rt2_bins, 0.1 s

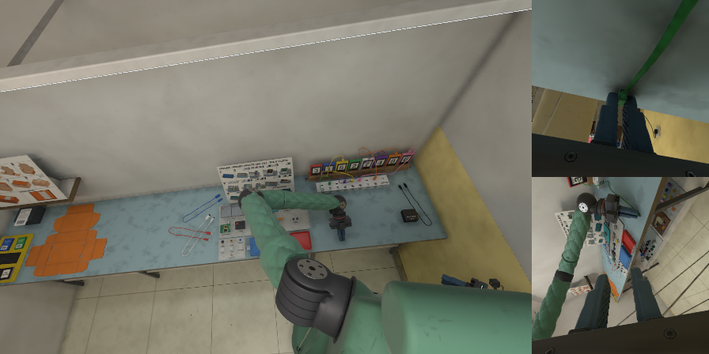R 381 -233 293, 19 88 -43, -21 -39 -90, 24. L 484 167 18, -60 -38 -70, 53 -85 0, 7. Base. Camera -2 228 1422, 42 30 -85, 42 -90 -11

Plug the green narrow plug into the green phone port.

0 128 128 128 128 128 128 199 128 128 128 128 128 128 255 128 128 128
